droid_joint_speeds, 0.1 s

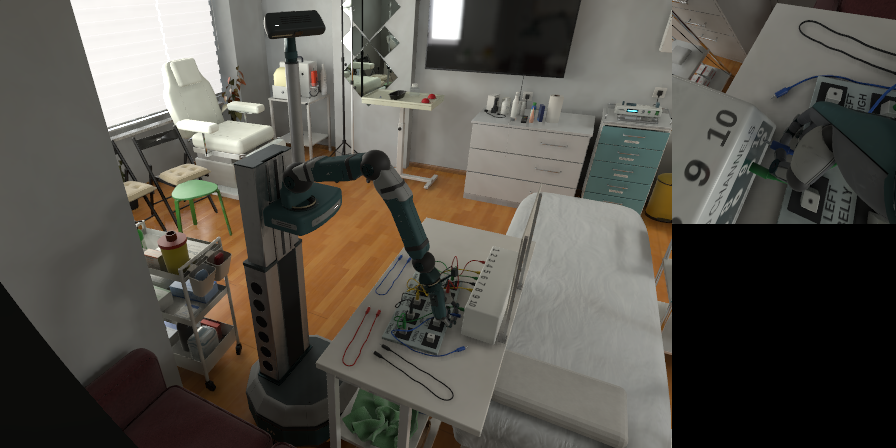R joints 4 64 90 0 102, 697 -16 895, 52 55 -66, 6 -79 -62, 1, tips 19 34 107, 20 56 108, 7 45 62. Torso joints 798. Base. Camera 936 -1193 1915, -45 74 -49, 86 50 -3

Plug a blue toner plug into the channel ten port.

[-0.01, 0.04, -0.11, 0.07, 0.01, 0.99, 0.000, 0.000, 0.000, 0.000, 0.000, 0.000, 0.000, 0.000, 0.000, 0.000, 0.000, 0.000, 0.00]
